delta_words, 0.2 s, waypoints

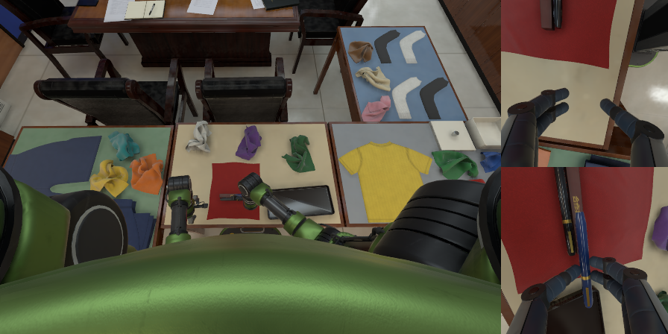R 2 969 226, 1 94 35, 0 -35 94, 11, tips 0 -13 145, 12 15 146, -12 15 146. L -261 956 158, 0 100 9, 0 9 -100, 45, tips 0 32 145, 12 -31 147, -12 -30 147. Base. Head 0 69. Camera 1808, 0 93 36, 100 0 0

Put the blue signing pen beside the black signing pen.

R left 49 down 5 near 16 tipaway 3 close 11t500509496i500491497m500492497 L right 0 open 1t500500500i500500500m500499500 B500500500
